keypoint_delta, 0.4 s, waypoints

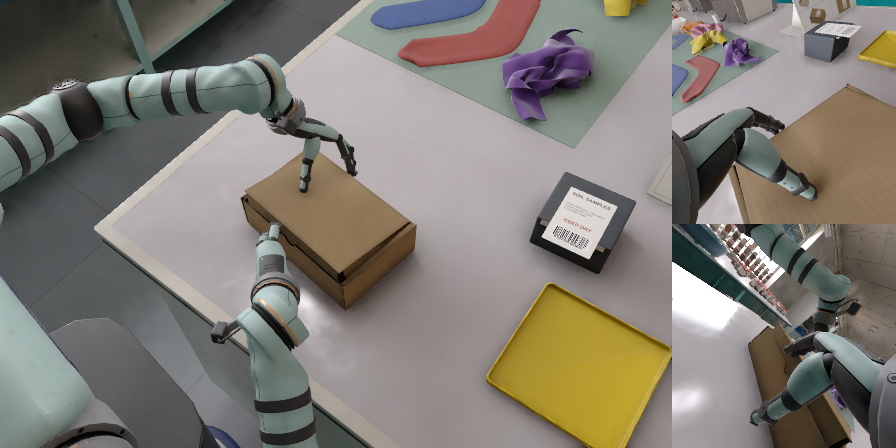R -145 845 516, -3 91 42, -7 -42 90, 81, tips 13 -10 103, 18 89 104, 1 94 105. L -63 838 679, 7 85 -51, -80 -26 -54, 81, tips 13 9 104, 18 -87 105, 4 -90 105. Base. Camera 924, -5 82 57, 100 6 0

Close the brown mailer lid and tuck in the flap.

R493466494500498504501502496t500500501i500499500m502496500 L484506490530522518528489516t498496501i500499499m500500500 B500500500
